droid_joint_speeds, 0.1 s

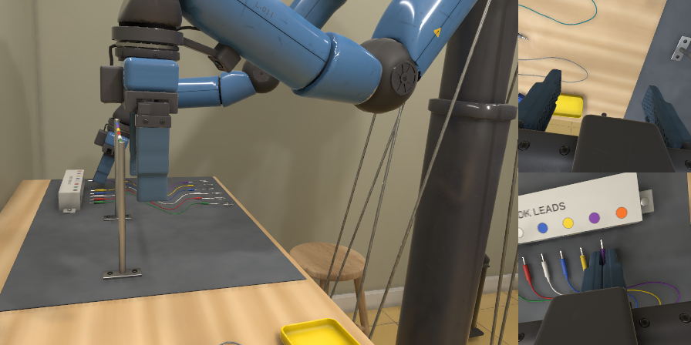R joints 20 27 56 8 -62 -22, 638 -390 29, 37 -1 -93, -1 -100 0, 5. L joints 7 29 86 0 -115 -7, 588 276 199, 0 0 -100, 0 -100 0, 94. Torso joints 757. Base. Camera 634 747 319, -34 -91 -23, -94 33 6

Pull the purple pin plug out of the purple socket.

[0.02, -0.10, 0.08, 0.01, 0.03, -0.02, 1.00, 0.00, -0.02, 0.04, 0.00, -0.02, 0.00, 0.00, 0.000, 0.000, 0.000, 0.00]
